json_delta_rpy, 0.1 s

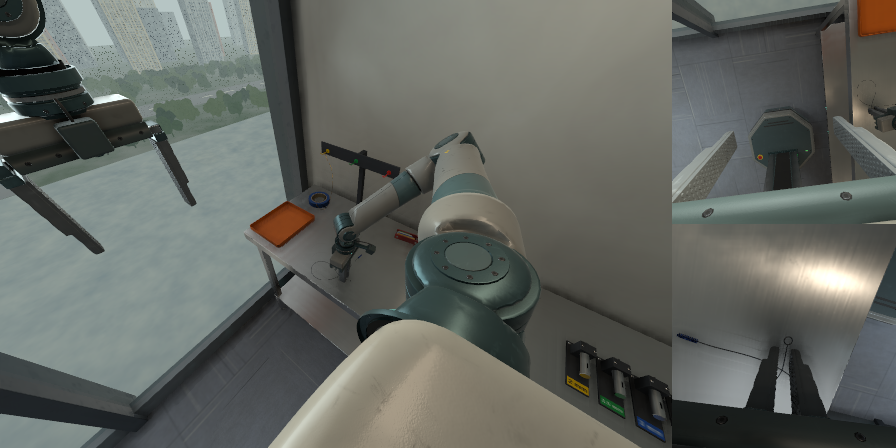R 373 -469 12, 0 0 -100, -13 99 0, 15. L 514 -95 497, 0 0 -100, 0 -100 0, 128. Camera 105 -69 741, 44 -58 -69, -79 -61 0

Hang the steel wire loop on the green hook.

{"right": {"position": {"x": -0.4, "y": 0.2, "z": 0.2}, "grip": 0.09}}
